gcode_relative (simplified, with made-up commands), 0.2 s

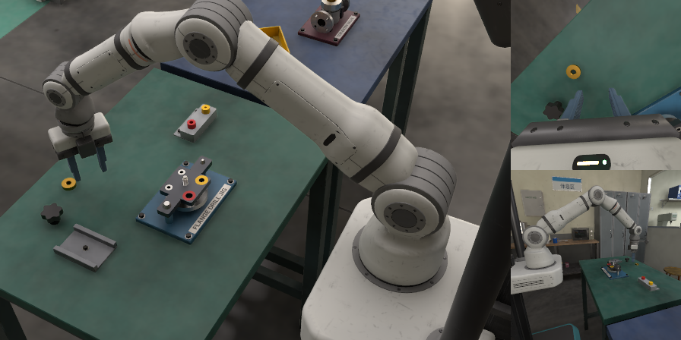R 710 32 59, -1 -1 -100, -58 -81 1, 45. Base. Camera -49 779 1099, 31 -62 -72, -90 -44 0

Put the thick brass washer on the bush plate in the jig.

G91 G1 X31.6 Y8.9 Z-12.5 A0.1 B-0.1 C8.1 S45.5
